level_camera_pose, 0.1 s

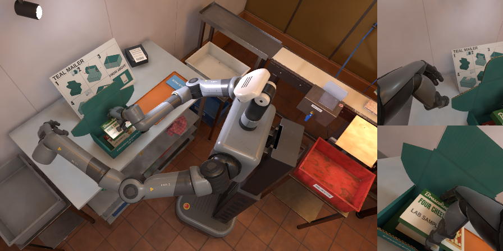R -265 1147 648, -9 100 -2, -76 -5 65, 95, tips 17 -12 122, 28 100 125, 6 100 125, -17 100 121. L -481 1031 536, 21 84 50, 80 15 -58, 40, tips 17 -19 124, 26 -75 125, 6 -75 125, -15 -76 121. Base. Camera 2156, 8 87 49, 100 -9 0
R434787412491600498424495565095t500500500i500500500m500500500r500500500 L380758384521584550580515442040t500500500i500500500m500500500r500500500 B500500500

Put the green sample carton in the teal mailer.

R433787412491600498424495564080t502540503i498477502m500490500r500493501 L379758384521584551580515442040
